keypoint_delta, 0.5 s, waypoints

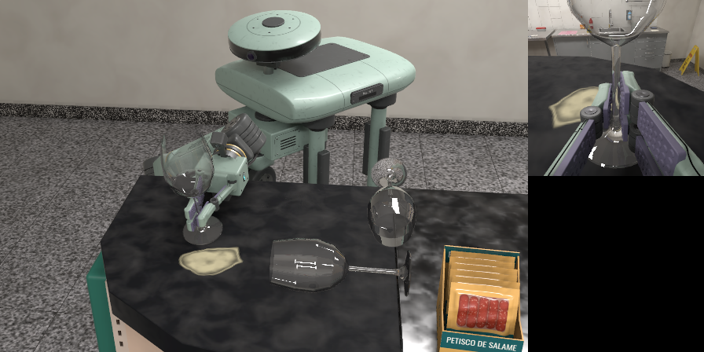R -122 611 978, -29 15 -95, -96 1 29, 8. Camera 1955, -1 48 88, 100 2 0

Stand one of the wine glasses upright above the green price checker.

R500510499493506504507506500
